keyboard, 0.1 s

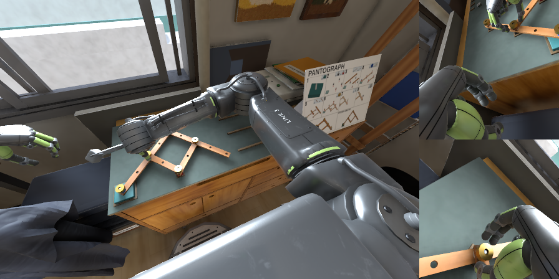R -235 442 290, -1 100 1, -52 -1 86, 33, tips 15 23 124, 24 71 125, 7 71 125, -10 41 64, -22 39 59. L -504 366 224, 0 100 0, -75 0 -66, 33, tips 15 -23 124, 23 -71 126, 6 -70 125, -10 -40 66, -21 -39 59. Base. Head -21 51. Camera 499, 0 78 63, 100 0 0

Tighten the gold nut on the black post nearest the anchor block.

R> q6 x1 ring 0 -1 1 L> x1
